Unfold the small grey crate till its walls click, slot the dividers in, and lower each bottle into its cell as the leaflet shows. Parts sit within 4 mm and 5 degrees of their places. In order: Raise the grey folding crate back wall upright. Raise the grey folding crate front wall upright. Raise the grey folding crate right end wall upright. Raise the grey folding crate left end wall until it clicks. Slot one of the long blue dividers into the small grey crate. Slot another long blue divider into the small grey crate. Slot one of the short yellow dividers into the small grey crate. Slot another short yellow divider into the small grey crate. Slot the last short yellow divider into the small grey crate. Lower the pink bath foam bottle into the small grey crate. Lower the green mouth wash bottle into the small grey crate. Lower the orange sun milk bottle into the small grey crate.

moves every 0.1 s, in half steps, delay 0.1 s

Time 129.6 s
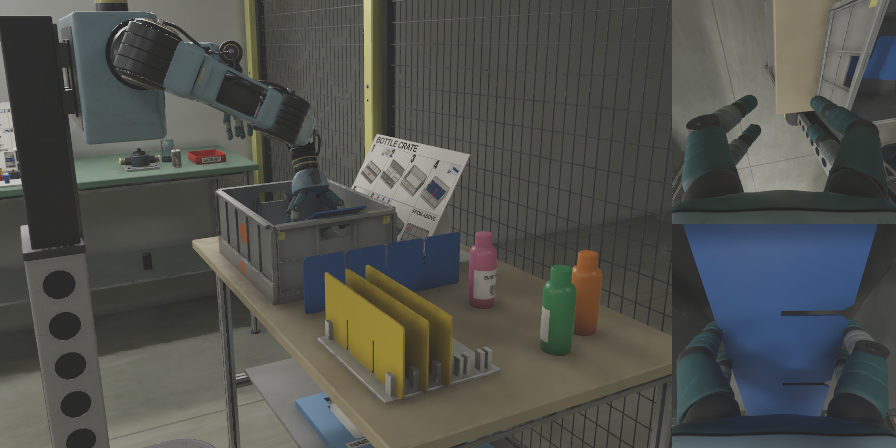C516 R487604617519590460591500542112t518432629i519566630m481566630r481431629e472536564 L431564714509597480542478412055t519535631i519465631m481465631r481536631e353507701

R498460499
R499472497
hold
hold
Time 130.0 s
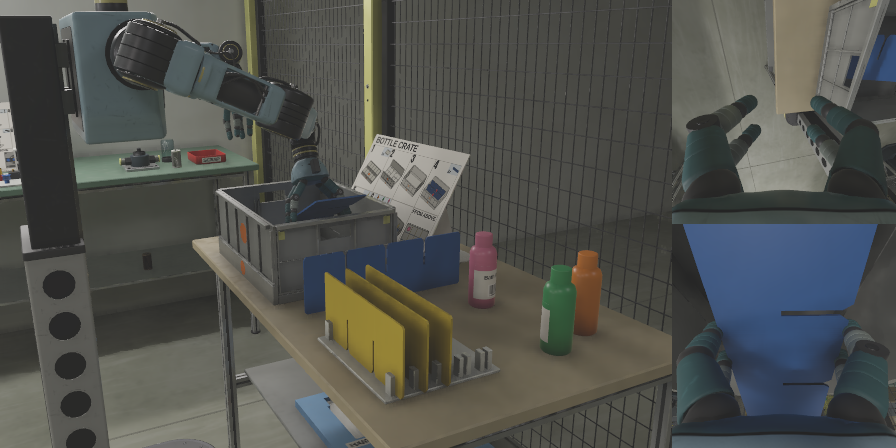C516 R487599617519590460591500542112t518432629i519566630m481566630r481431629e474534563 L431564714509597479542478412055t519535631i519465631m481465631r481536631e353507701

hold
hold
R499480497 L503492488499504497500t500488500i500512500m500512500r500488500
R499458497501498498500 L510486478501508494500
R499434497507496495500e525470485 L519480465500512491500t500498499i500504499m500504499r500496499
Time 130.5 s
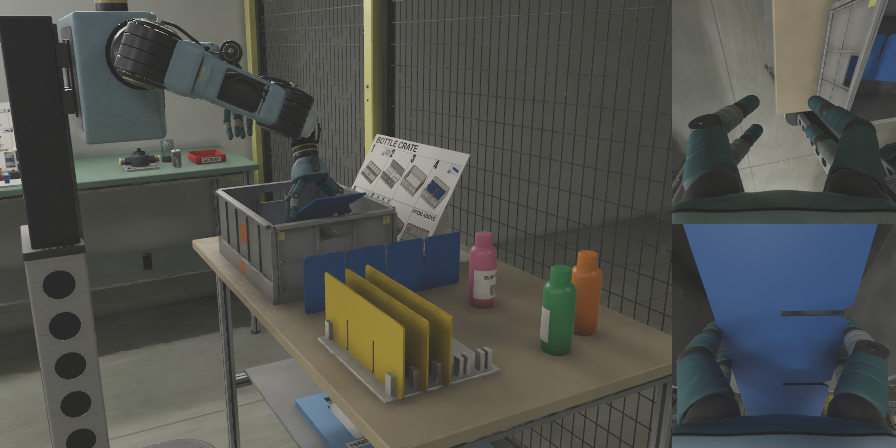C516 R487597617519590460591499542112t518432629i519566630m481566630r481431629e474533563 L432563713510597479540477411039t519526631i519472632m481472631r481528631e353507701

R499424497511494490500e534452481 L525474457499516488500t500490497i500516496m500516496r500484496
R501428498519490485500e537452469 L531470449500520487500t500496499i500506499m500505499r500494499
R502436501525486481500 L535464441499524484500t500488497i500517495m500516495r500483495
R502446501528484478500 L539462437499526484500t500503501i500497501m500497501r500503501
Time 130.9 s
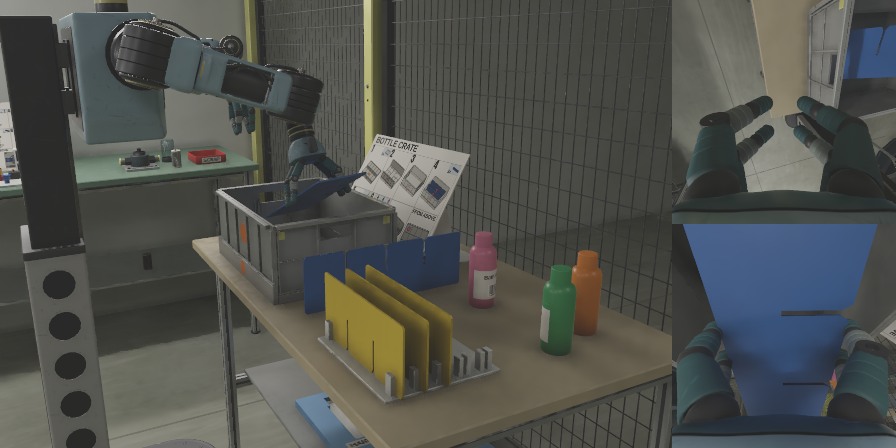C516 R488585617528591470588488546112t518432629i519566630m481566630r481432629e480526558 L437559705515596478528475408020t519519629i519483629m481483629r481517629e354506701

R502450501529484476500 L540460435497528483500t500504502i500494502m500494502r500506502
R502452501529484476500 L541460433497528483500
R504452502529484476500e515488474 L543462434498528481500e522488504
R504456502529484476500e519480460 L541464433498526481500
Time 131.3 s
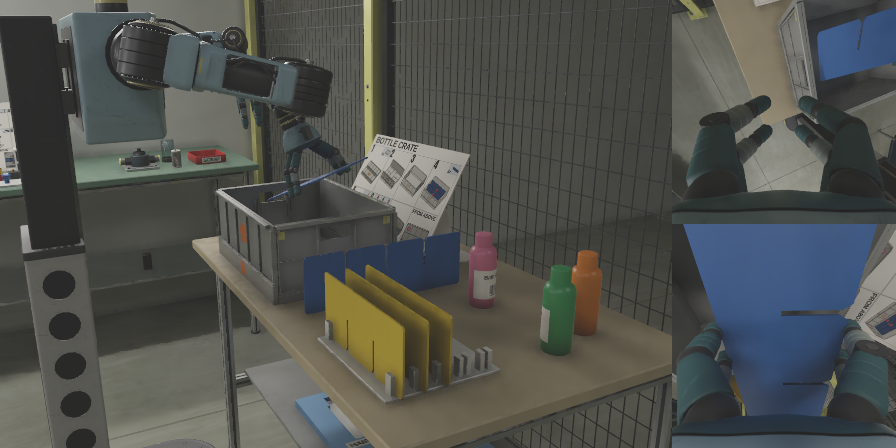C516 R489578618541590487581470550112t518432629i519566631m481566630r481432629e484524552 L443553696519595475513472405029t519523631i519478631m481478630r481522631e356506701

R504460502529484476500 L543464434498528481500
R502466501529484476500t500523505i500460505m500462505r500543506 L541466433497528483500
R502470501529484476500 L541468433497528483500
R502476501532484475500 L541472433498528481500
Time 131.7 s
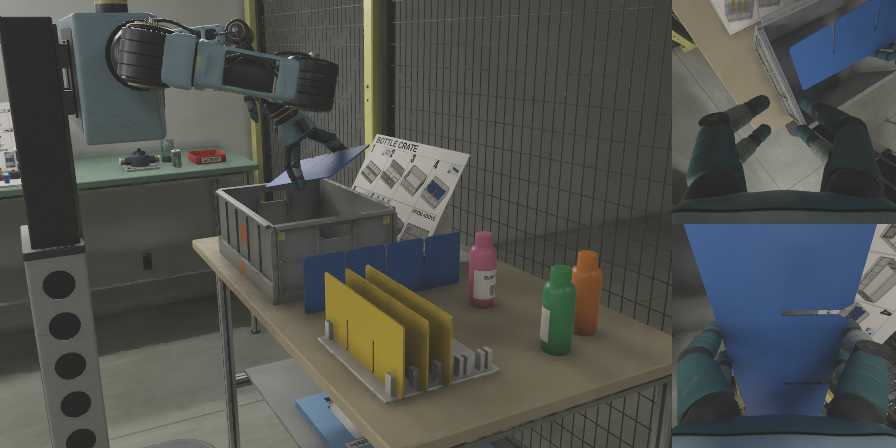C516 R490571620555583509569449551112t518432629i519566631m481566630r481432629e487520544 L451547684525592470492471405030t519523631i519477631m481477631r481523631e361504702

R504480502532484475500 L541474433498526481500
R502486501530484475500 L543476434498528481500
R502490501529484476500 L543476434498528481500
R502494501529482476500 L543478434498528481500
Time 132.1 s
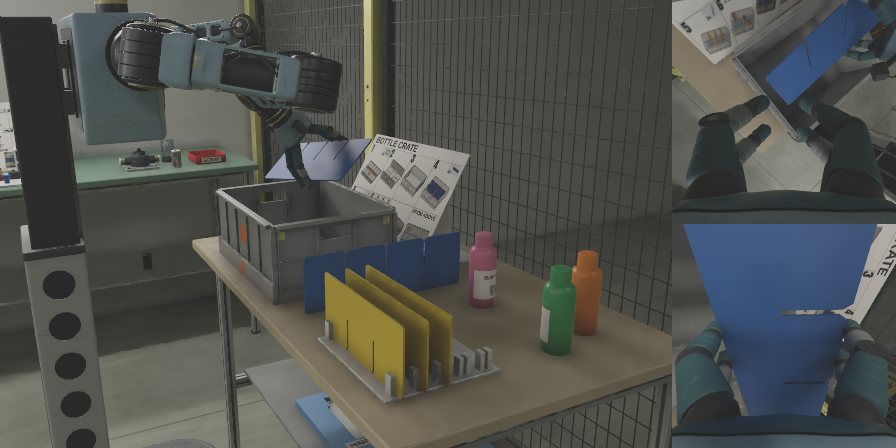C516 R491568621565571528556431546112t518432629i519566631m481566630r481432629e488521537 L459543673529589464474471408030t519523631i519477631m481477631r481523631e367503703

R504494502531482477500 L541480433498526481500
R504496502530482475500 L541484433498526481500
R504496502530484475500 L541486433498528481500
R504496502530484475500 L541488433497528483500e548494497
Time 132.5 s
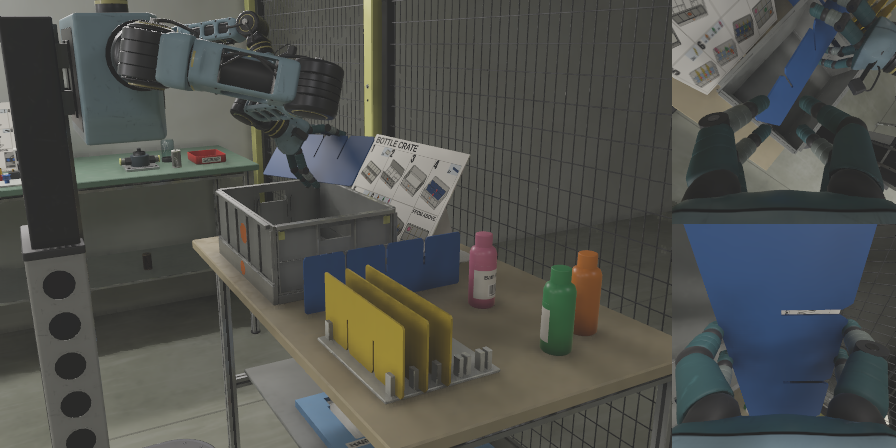C516 R492567622570555546541417537112t518433629i519566631m481566630r481432630e489523531 L466540662532585459457474413030t519523631i519477631m481477631r481523631e375502703

R504494502532484475500 L542490436497528483500e549492495
R504494502532482475500 L542490436498526481500
R504496502529482476500 L538494439498526481500
R504496502527484477500 L534494443499522484500
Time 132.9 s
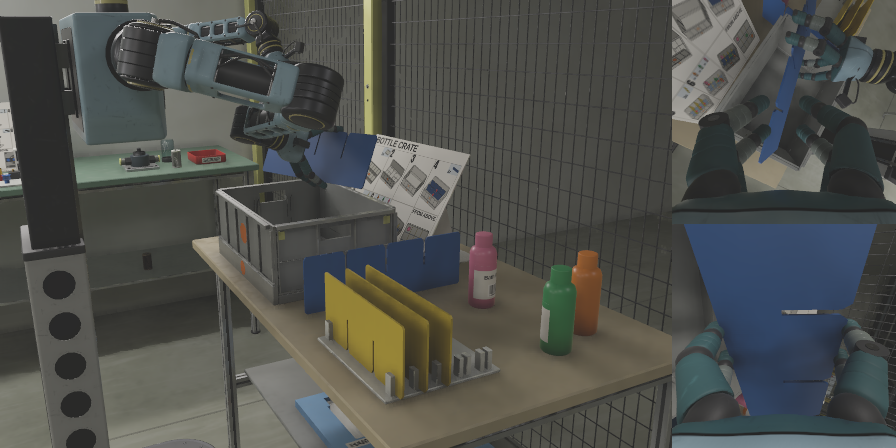C516 R493566623571536560526407525112t518433629i519566631m481566630r481433630e488525525 L473539652533582453442478422030t519523631i519477631m481477631r481523631e383501702

R502498501525486481500 L530496452498520486500
R502498501521488484500 L524498460499516488500
R500498500518490486500 L517498468498512490500
L510500478
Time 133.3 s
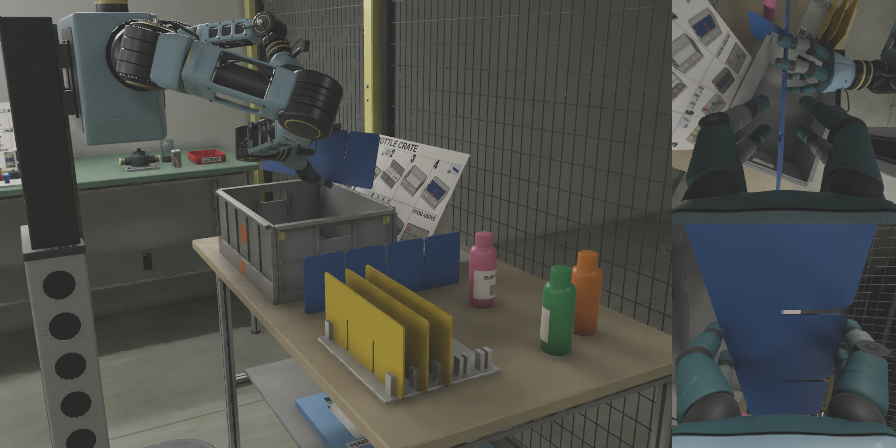C516 R493565624569520569514402514112t518433629i519566631m481566630r481433630e487528522 L478538645533579449432482428030t519523631i519477631m481477631r481523631e389502701

L505498489499504497500
hold
L498498499
hold
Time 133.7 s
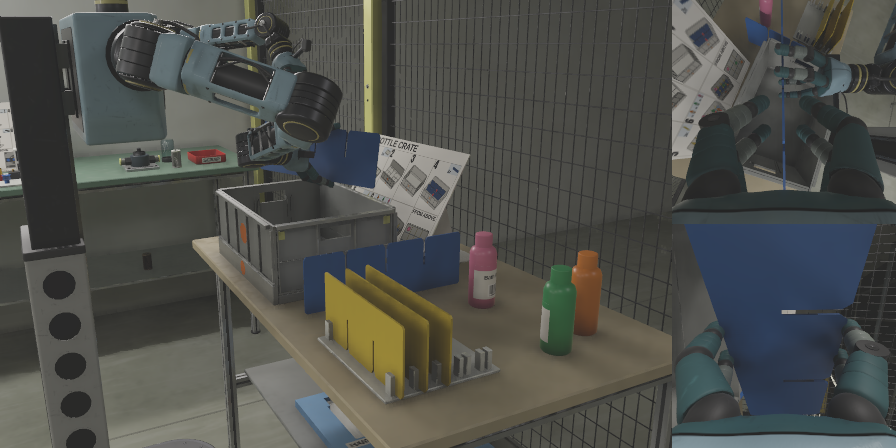C516 R493565624569517570512402512112t518433629i519566631m481566630r481433630e487528521 L479538643533578448431482430030t519523631i519477631m481477631r481523631e390502700

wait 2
L498516495500498500500
L498532490502496501500
L498548486
L496556485502496501500
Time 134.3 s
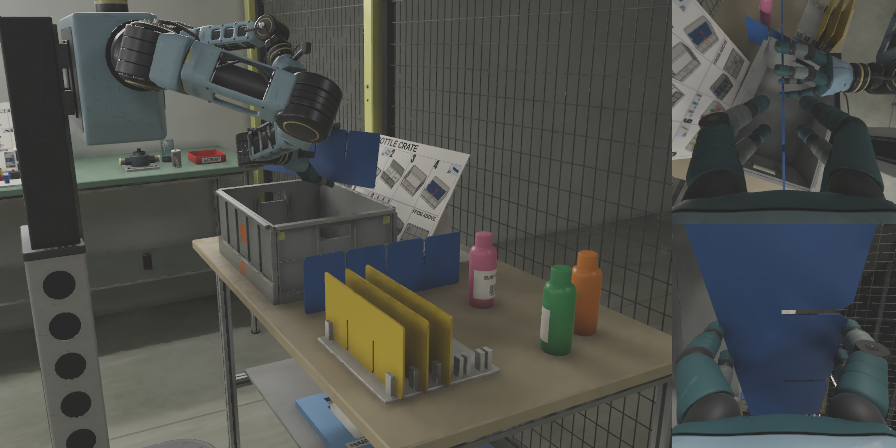C516 R493565624569517570512402512112t518433629i519566631m481566630r481433630e487528521 L479541643534579448432483429030t519523631i519477631m481477631r481523631e390504700

L497558483
L496554485
L496550485
L497544488
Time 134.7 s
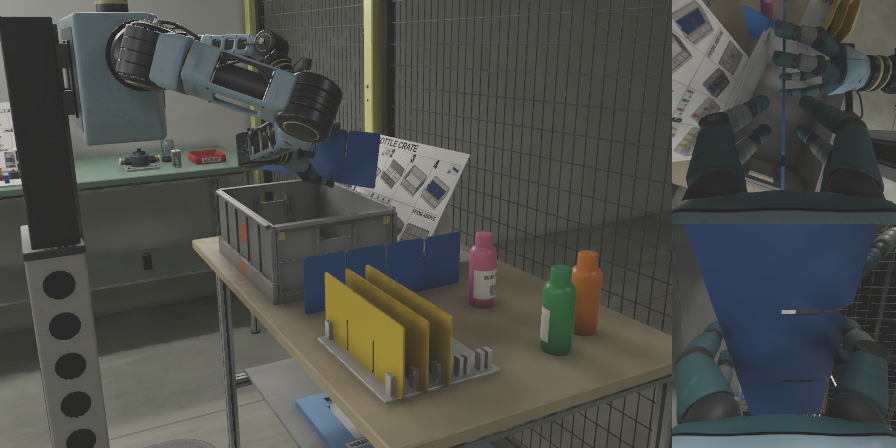C516 R493565624569518570512402512112t518433629i519566631m481566630r481433630e487528521 L479551640534579449433482428030t519523631i519477631m481477631r481523631e390507700

L498530490
L498514495
hold
Rt500523505m500464505r500542505
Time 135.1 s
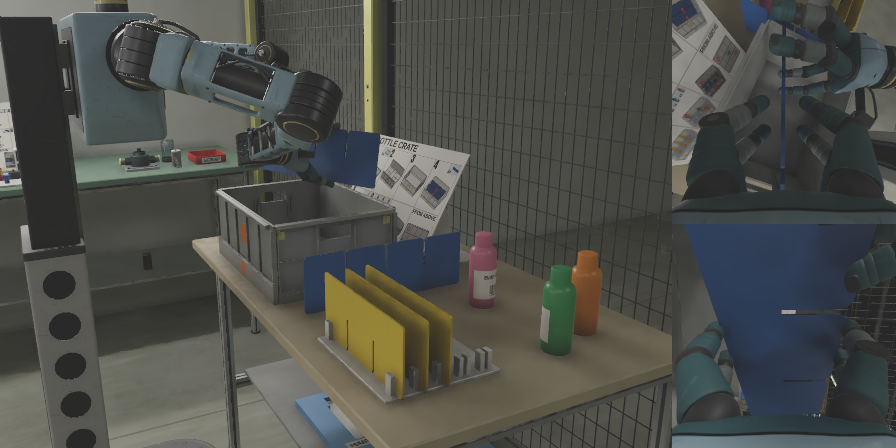C516 R493565624569518570512402512112t518433629i519566631m481566630r481433630e487528521 L479556639534579449433483428030t519523631i519477631m481477631r481523631e391508700

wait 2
Lt500495500i500505500m500504500r500496500
hold
Lt500495500i500505500m500504500r500496500
Lt500495500i500505500m500504500r500496500
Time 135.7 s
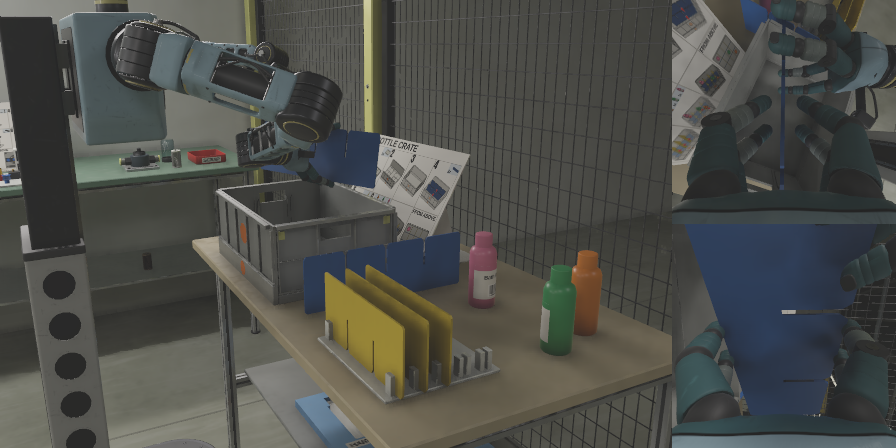C516 R493565624569517570512402512112t518433629i519566631m481566630r481433630e487528521 L479556639534579449433483428023t519520631i519480631m481479631r481520631e391508700

Lt500495500i500505500m500504500r500496500
Lt500495500i500505500m500504500r500496500
Lt500495500i500505500m500504500r500496500
Lt500495500i500505500m500504500r500496500
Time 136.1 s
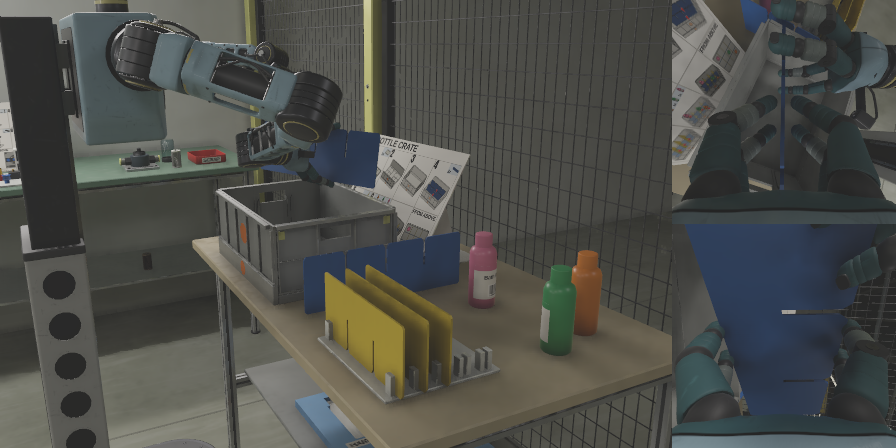C516 R493565624569517570512402512112t518433629i519566631m481566630r481433630e487528521 L479556639534579449433483428010t519513631i519487631m481484631r481515631e391508700

Lt500495500i500505500m500504500r500496500
Lt500495500i500505500m500504500r500496500
Lt500495500i500505500m500504500r500496500
Lt500500499i500500499m500504501r500496501
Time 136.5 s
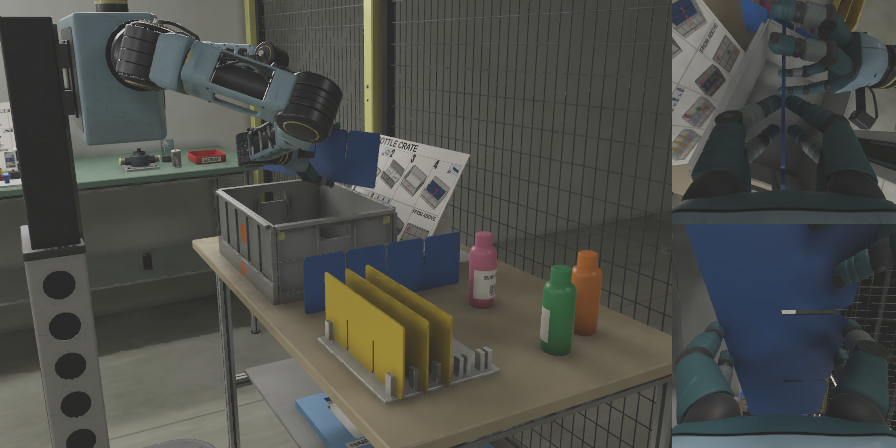C516 R493565624569517570512402512112t518433629i519566631m481566630r481433630e487528521 L479556639534579449433483428001t519508632i519491632m481489631r481511631e391508700

Lt500500499i500500499m500504500r500496500
Lm500499500r500495500
Lt500490496i500514494m500511494r500489494
Lt500482491i500526486m500524486r500478486
Lt500478487i500534477m500533478r500469478
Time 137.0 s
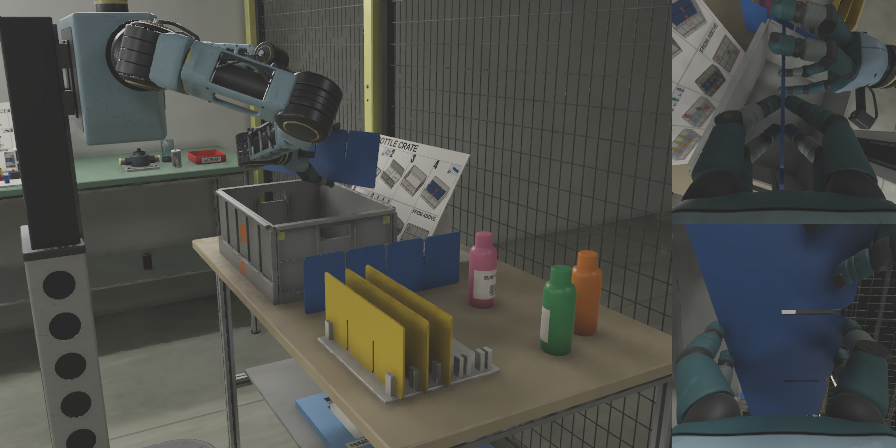C516 R493565624569517570512402512112t518433629i519566631m481566630r481433630e487528521 L479556639534579449433483428000t519506631i519491631m481491631r481506631e391508700

Lm500531479r500471479
Rt500517505i500470506m500473506r500531506
Rt500506502i500490503m500491503r500510503 Lm500530480
Rt500499500i500501500m500501500r500499500
Rt500497500i500503499m500503499r500497499
Rt500496499i500504498m500504498r500496498
Rt500486491i500515490m500514490r500486491
Rt500488492i500512491m500512492
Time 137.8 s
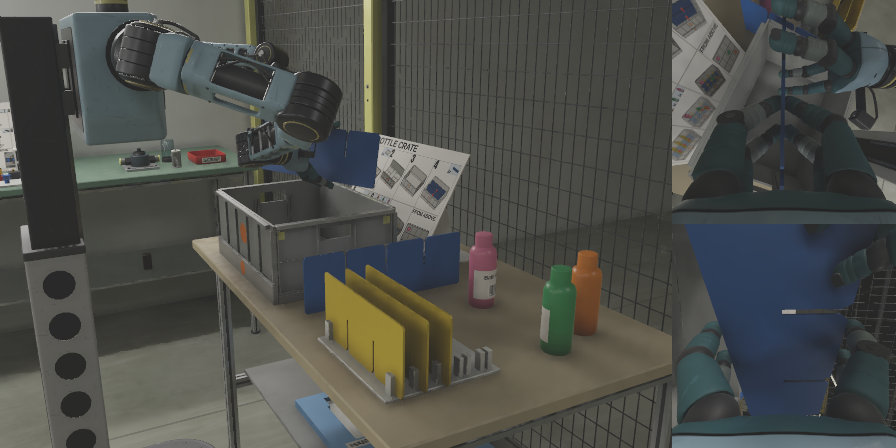C516 R493565624569518570513402512112t518428628i519571629m481571628r481428628e487528521 L479556639534579449433483428000t519506630i519492631m481492630r481506630e391508700

Rt500494495i500507495m500507495r500493495
Rt501500500i500501499r500499499
Rt500502501r500502501
R497498496t500501501
R490494489
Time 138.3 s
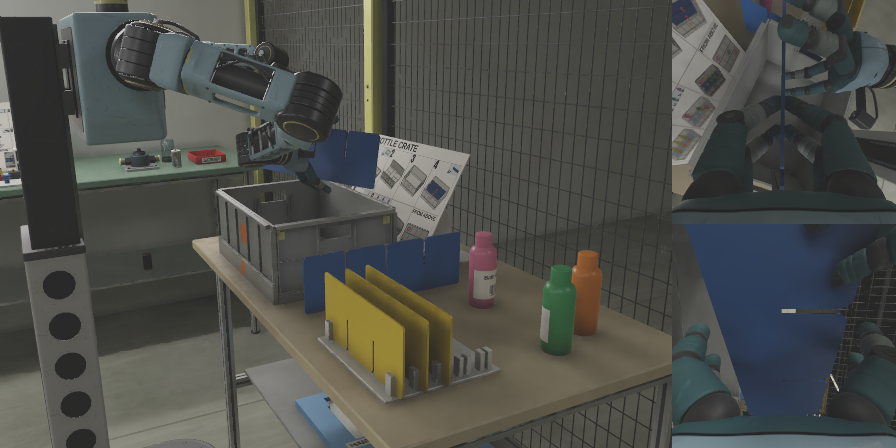C516 R493565624569517570513402512112t519420622i519580622m481580622r481420622e487528521 L479556639534579449433483428000t519506630i519492631m481492630r481506630e391508700

R481490480
R470484470
R464482465e499494479
R464482465e498496481
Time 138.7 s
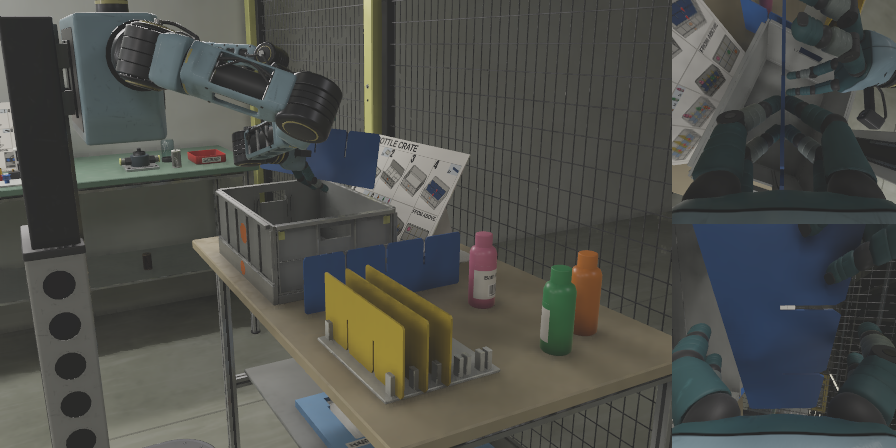C516 R490563621569518570513402512112t519420622i519580622m481580622r481420622e486528518 L479556639534579449433482428000t519506630i519492631m481492630r481506630e391508700

R470484470e498496486
R481490480e500496491
Re500498496
hold
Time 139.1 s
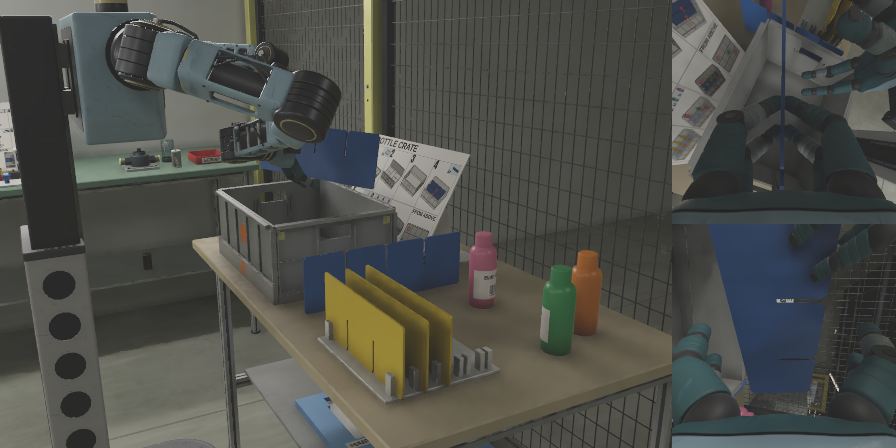C516 R486561616569518570513402512112t519420622i519580622m481580622r481420622e486528516 L479556639534579449433483428000t519506630i519492631m481492630r481506630e391508700

Li500533477r500472481
hold
hold
R496498498e494514490
Re479542474
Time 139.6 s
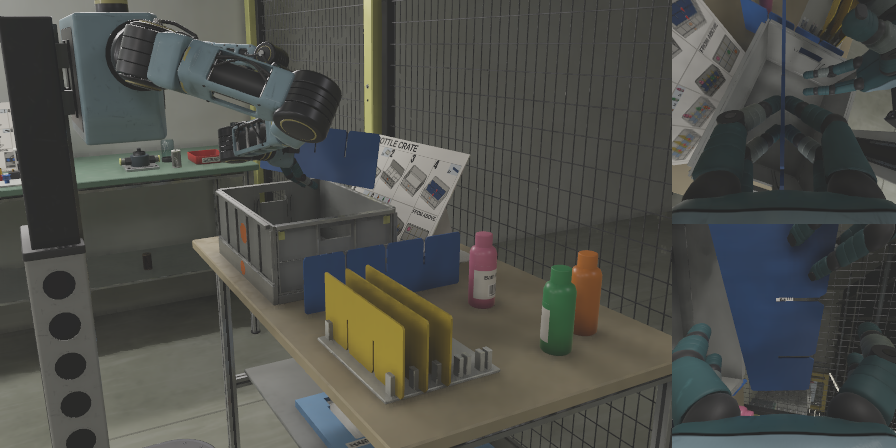C516 R486561616569518570513402512112t519420622i519580622m481580622r481420622e486528516 L479556639534579449433483428000t519506630i519492631m481492630r481506630e391508700

Re462566459
Re451578454
R499500497e444580455
R499500497e438578459
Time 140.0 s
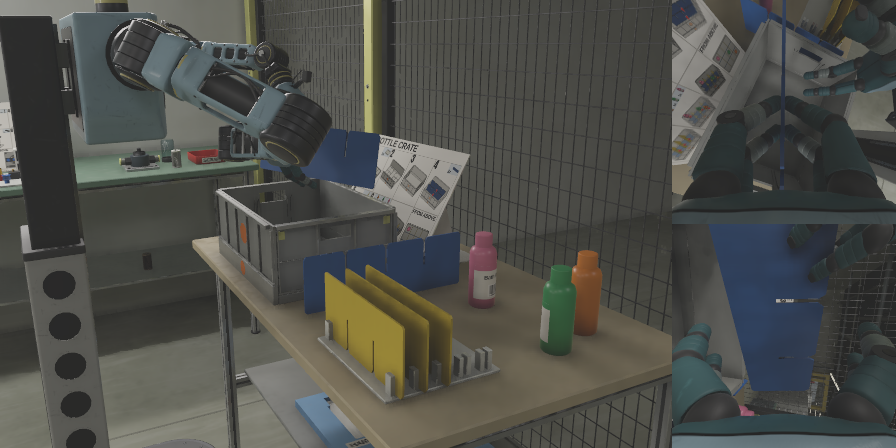C516 R485561616569518570513402513112t519420622i519580622m481580622r481420622e479539509 L479556639534579449433483428000t519506630i519492631m481492630r481506630e391508700

Re432576465
Re426574469
Re422572473
Re417570480
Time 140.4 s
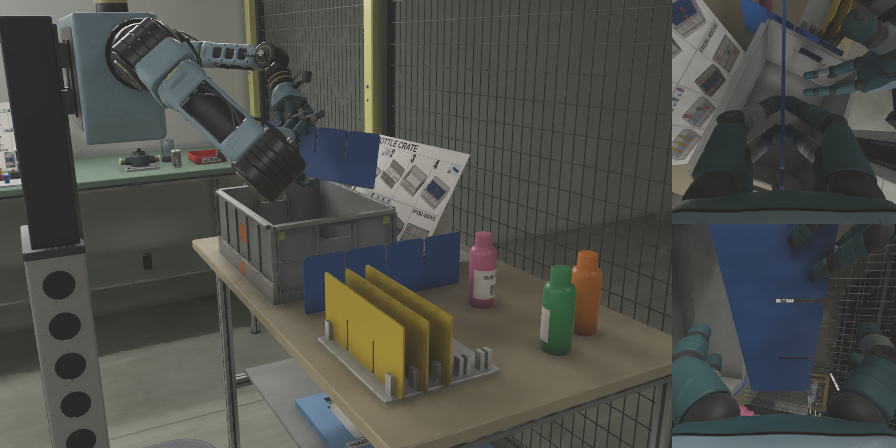C516 R485561616569518570513402513112t519420622i519580622m481580622r481420622e467552504 L479556639534579449433482428000t519506630i519492631m481492630r481506630e391508700

Re411566486
Re413558491
hold
Re465520499
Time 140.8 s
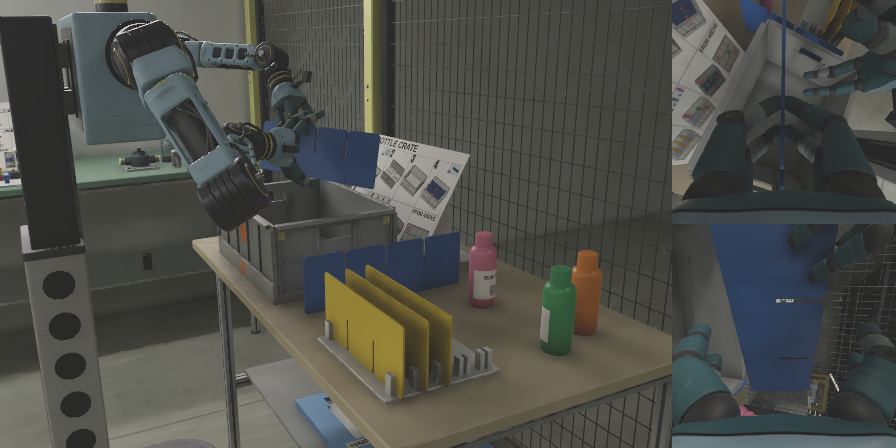C516 R485561616569518571513402513112t519420622i519580622m481580622r481420622e457560502 L479556639534579449433483428000t519506630i519492631m481492630r481506630e391508700

hold
hold
hold
hold
Rt500501501i500499501m500499501r500501501
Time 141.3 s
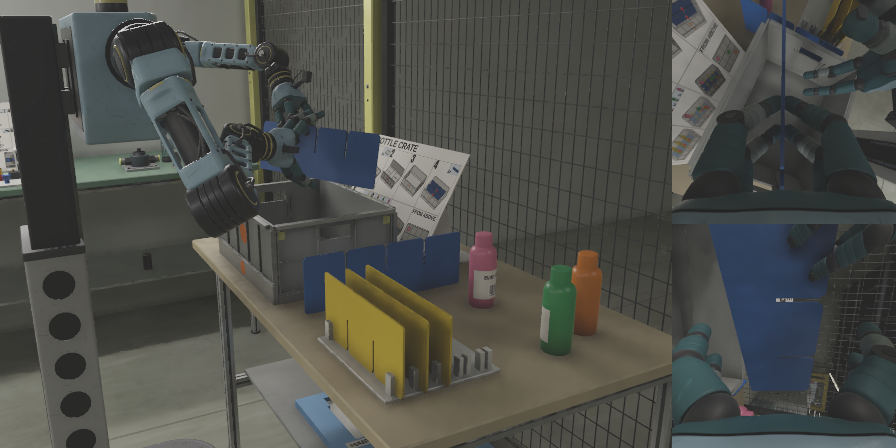C516 R485561616569517570513402512112t519420622i519580622m481580622r481420622e452562502 L479556639534579449433483428000t519506630i519492631m481492630r481506630e391508700

Rt500504503i500496503m500496503r500504503
Rt500509506i500491506m500491506r500509506 Lt500479487i500534476
Rt500511507i500488507m500488507r500511507
Rt500509505i500490506m500490506r500510506
hold
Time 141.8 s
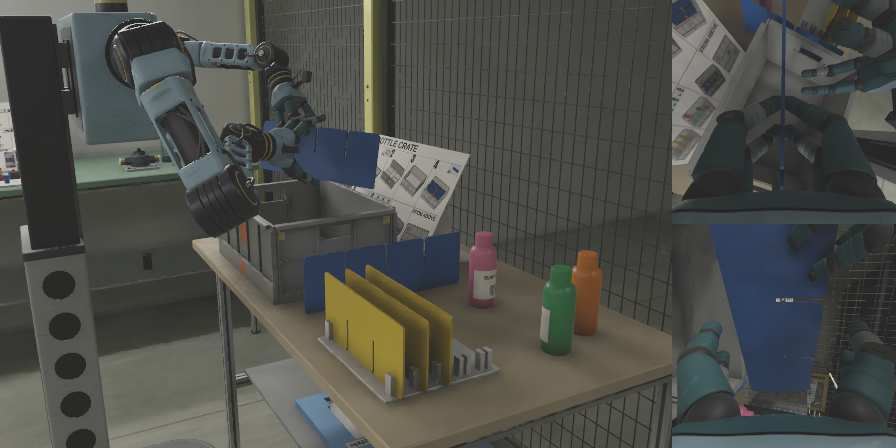C516 R485561616569517570513402512112t519431630i519569629m481569629r481431629e452562502 L479556639534579449433483428000t519505630i519492631m481492630r481506630e391508700

hold
Rt500501501
hold
R502500492501500503500t500513500i500487500m500487500r500512500
R507502481506502510500
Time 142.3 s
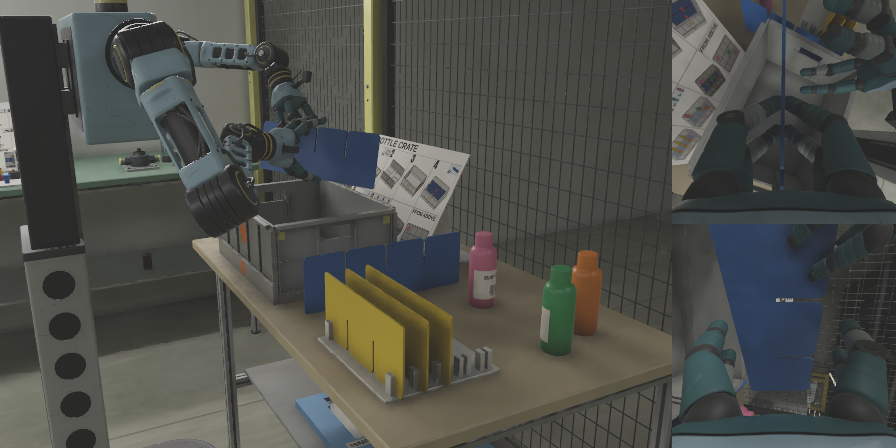C516 R486561616569518570513402512110t519437632i519564631m481564631r481437631e452562502 L479556639534579449433483428000t519505630i519492631m481492630r481506630e391508700

R512506466511504519500t500511500i500488500m500488500r500511500
R519510451516506528500t500511500i500489500m500489500r500511500
R522512440519506534500t500512500i500488500m500488500r500511500
R526514433522508537500t500511500i500488500m500488500r500511500 Li500534475r500473482
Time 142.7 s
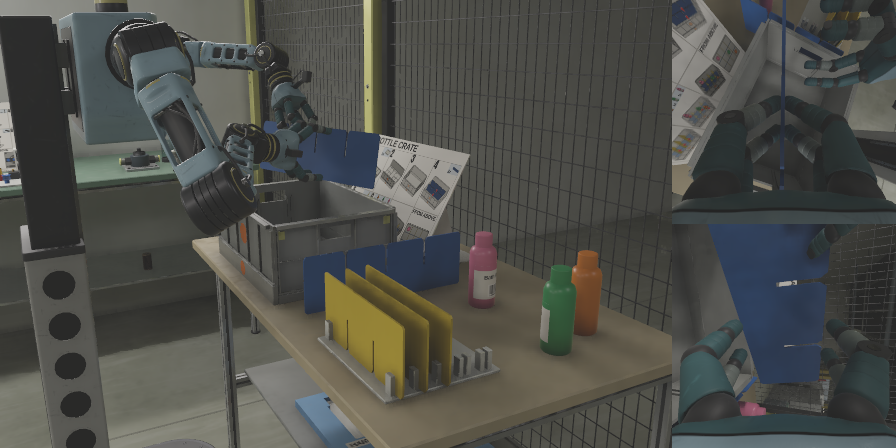C516 R488563609568522570526404504078t519454631i519548631m481548631r481451632e451559494 L479556639534579449433482428000t519505630i519492631m481492630r481506630e391508700

R528516429524508538500t500511500i500489500m500489500r500510500
R528516429523508540500t500512500i500488500m500488500r500511500
R529516430523510540500t500512500i500488500m500488500r500511500e499436433
R529514432523512540500t500512500i500488500m500488500r500511500
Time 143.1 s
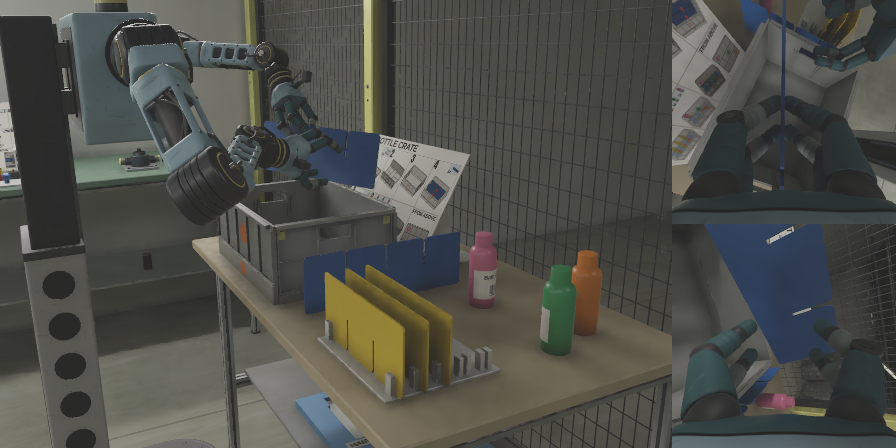C516 R493566597565528571548413490050t519468631i519534631m481534631r481464632e450550482 L479556639534579449433482428000t519505630i519493631m481492630r481506630e391508700

R531514435523514540500t500505500i500489500m500489500r500512500
R530516437523516540500t500505500i500495500m500495500r500505500
R530514441521520539500i500496500m500496500r500506500
R531514446520522536500t500504499i500495499m500495499r500505499
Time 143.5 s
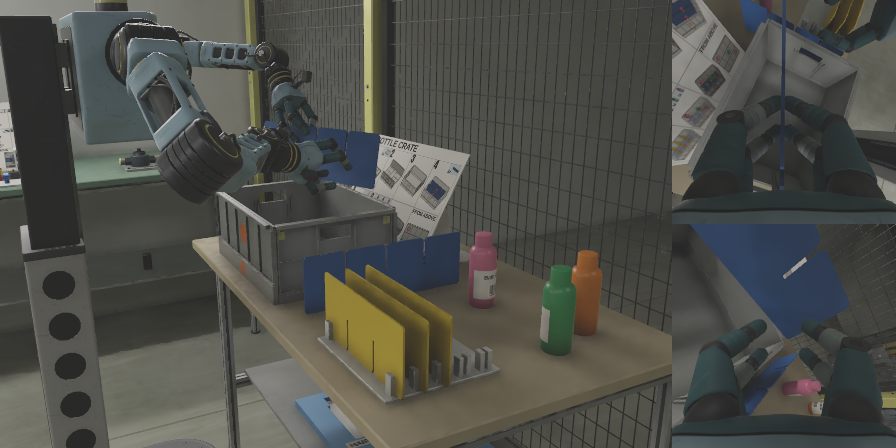C516 R499568587564534569565429475033t519476631i519525631m481525631r481473632e449540474 L479556639534579449433482428000t519505630i519493631m481492630r481506630e391508700

R532514451518526536500t500508498i500488497m500488497r500512497
R532514456517528535500t500500499i500499500m500499500r500502500
R533514460515532534500t500498501
R532512466514532531500t500496501e504496500
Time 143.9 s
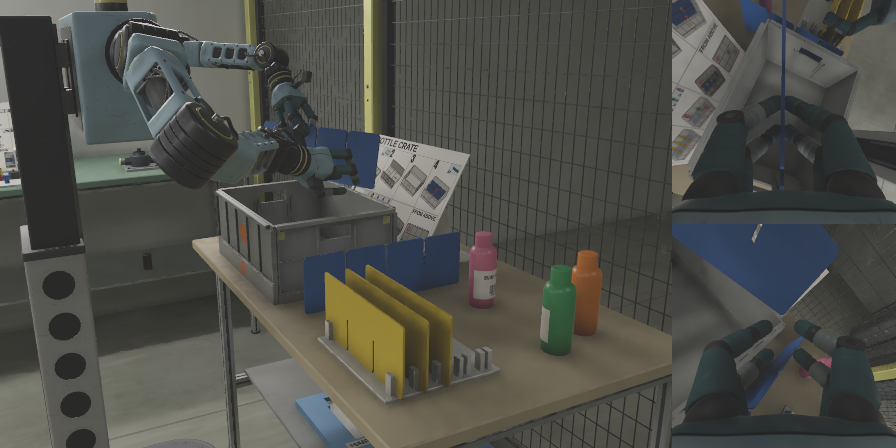C516 R504571579566540563573447457026t519479631i519521631m481520631r481479631e449535471 L479556639534579449433483428000t519505630i519493631m481492630r481506630e391508700

R531512468512534530500r500498500
R530510470512536530500
R532510471511536532500 L497500501501504498500
R531510473511536532500 L499504502502508496500
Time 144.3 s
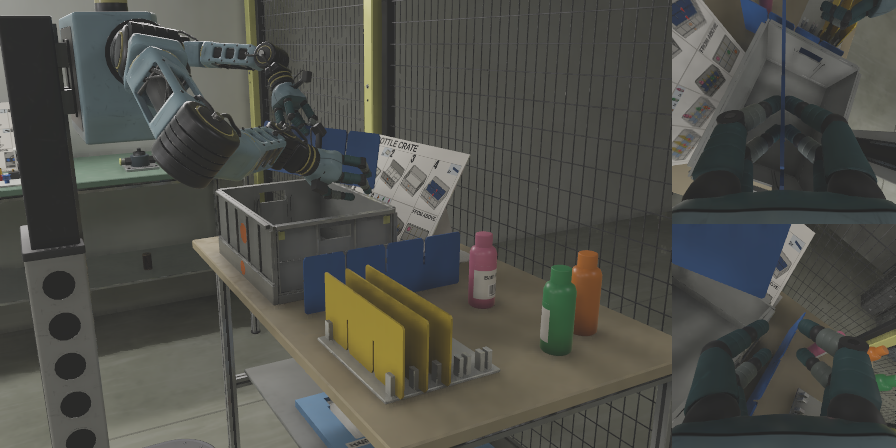C516 R509573574570547554571461442029t519477631i519523631m481522631r481477631e449535472 L479556639534579449433483428000t519505630i519493631m481492630r481506630e391508700

R531512473511536532500 L503506504503516493500
R530512475510536529500 L504510506505522489500
R528516478510536529500 L506512510506528487500
R527522486510534529500 L506514510509532486500
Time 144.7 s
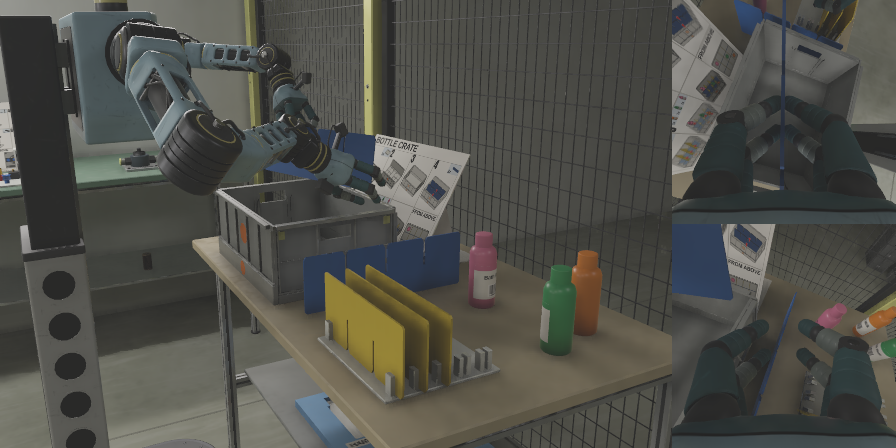C516 R516576569570558542562480424030t519477631i519523631m481522631r481477631e450540475 L480558640532579448424488436000t519505630i519493631m481492630r481506630e392510700

R523530493510534529500 L506514510509534486500
R520536501510532529500 L507514508509532486500
R514538507510528525500e509546542 L505514507508528488500
R509532509508524520500 L504510506505522489500e511502496
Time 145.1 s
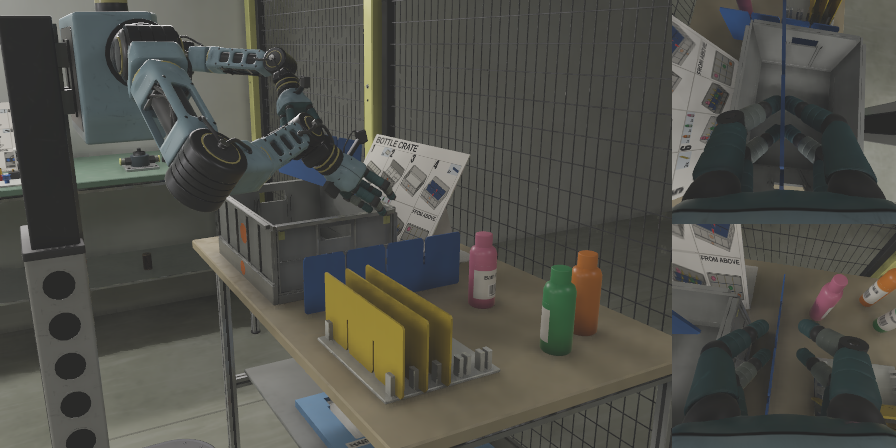C516 R520582569566567533549495413030t519477631i519523631m481522631r481477631e451547481 L481560642528579446413497451000t519505630i519493631m481492630r481506630e394512699

R505524509505516513500 L501506503503516493500
L499502502503508495500
hold
L498498499
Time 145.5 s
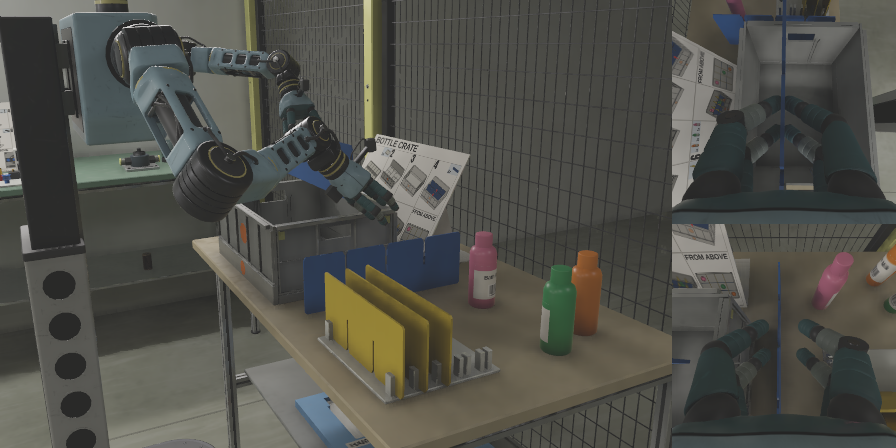C516 R520585570564571530543499410030t519477631i519523631m481522631r481477631e452551484 L481561642527579445410501457000t519505630i519493631m481492630r481506630e395511699

hold
Li500535474m500529481r500474483
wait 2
L496498500
R497498501
hold
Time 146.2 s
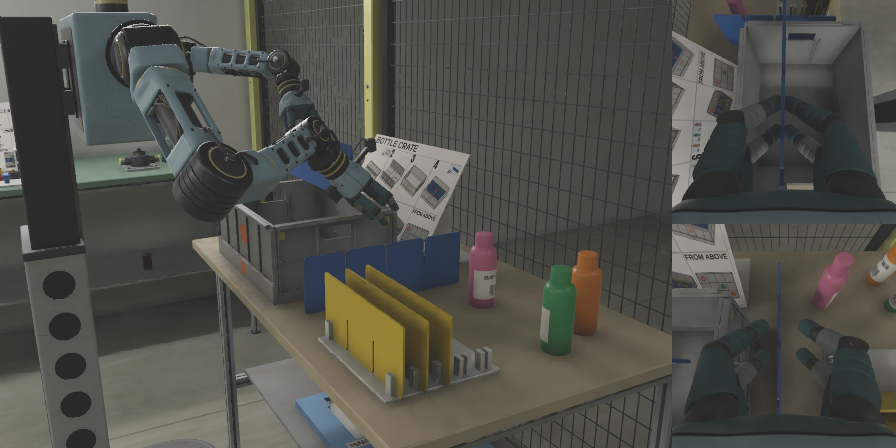C516 R520585570564571530543499410030t519477631i519523631m481522631r481477631e452551484 L481561642527579446410501457000t519505630i519493631m481492630r481506630e395511699

L497498501
hold
hold
L500504500505500503500
L500512500509500504500
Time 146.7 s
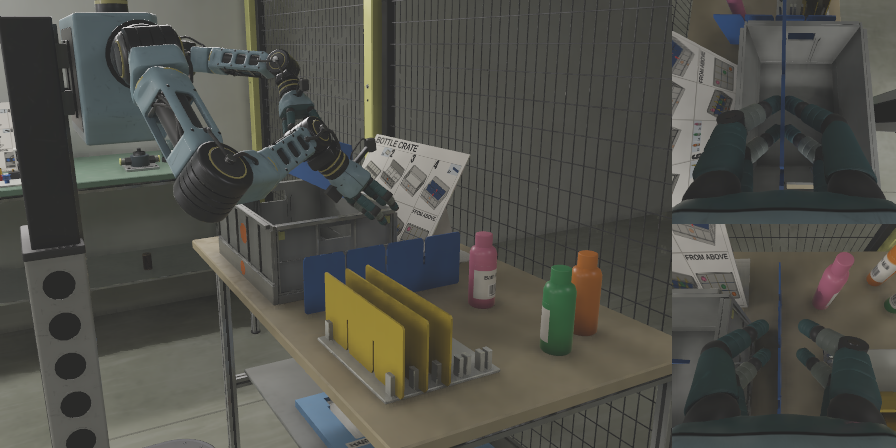C516 R520585570564571530543499410030t519477631i519523631m481522631r481477631e452551485 L481561642527580446410501457000t519505630i519493631m481492630r481506630e395511699

L500526500
L500536500
L501534494
L503524490
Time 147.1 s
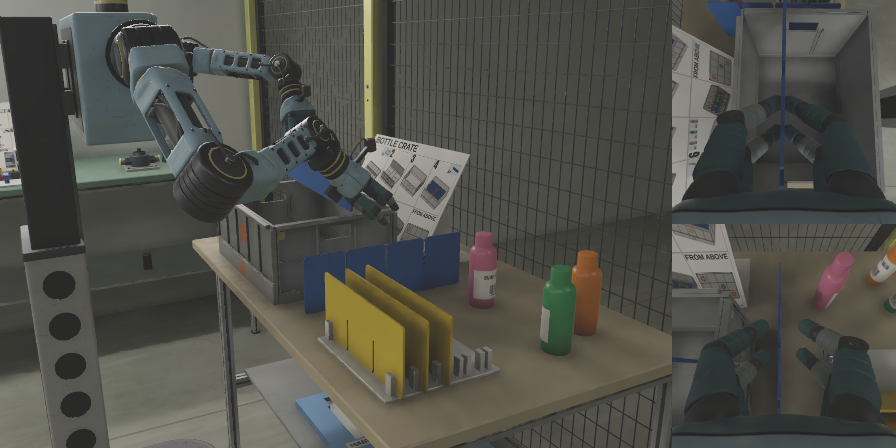C516 R520585570564571530543499410030t519477631i519523631m481522631r481477631e452551485 L482566642525582449410501457000t519505630i519493631m481492630r481506630e396512698

L502522492499500497500
L498528499495500496500
L493542505493500497500
L492554507
